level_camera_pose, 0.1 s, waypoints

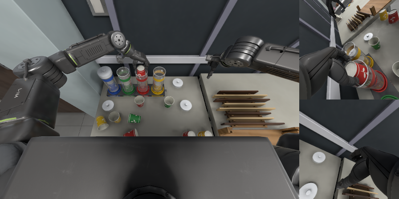R 301 383 361, 0 100 0, 30 0 95, 74, tips 13 -4 105, 17 83 105, 3 83 105, -11 84 102, -23 83 88. L -49 447 433, 1 100 2, -99 1 -10, 43, tips 13 -8 104, 18 -63 105, 3 -64 105, -10 -57 102, -23 -59 92. Base. Head 0 63. Camera 648, 0 89 45, 100 0 0
R575596340500600500530500595074t500500500i500500500m500500500r500500500l500500500 L488612358501600502401501490043t500500500i500500500m500500500r500500500l500500500 B500500500 E500500

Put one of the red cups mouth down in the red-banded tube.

R575596340500600500530500595075 L488614358501600502401501490047t500502500i500497500m500498500r500497500l500497500 E500499
